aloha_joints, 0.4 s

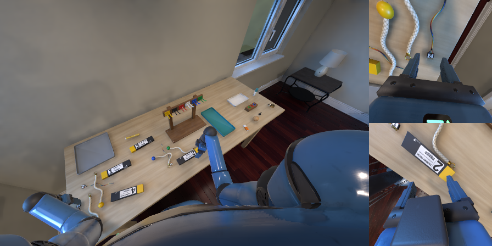R joints 8 2 98 14 -101 -69, 448 -216 950, 1 24 -97, 89 -44 -10, 80. L joints 56 16 72 0 -88 -31, 335 592 901, 0 0 -100, -42 91 0, 53. Torso joints 845. Base. Camera 103 -20 1764, 60 -16 -79, -26 -96 0
[0.976, 0.286, 1.253, 0.001, -1.537, -0.540, 0.56, 0.145, 0.039, 1.706, 0.246, -1.768, -1.199, 0.85, 0.845, 0.000, 0.000, 0.000]

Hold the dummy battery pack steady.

[0.984, 0.290, 1.238, 0.002, -1.524, -0.546, 0.46, 0.143, 0.132, 1.522, 0.319, -1.773, -1.702, 0.81, 0.845, 0.000, 0.000, 0.000]
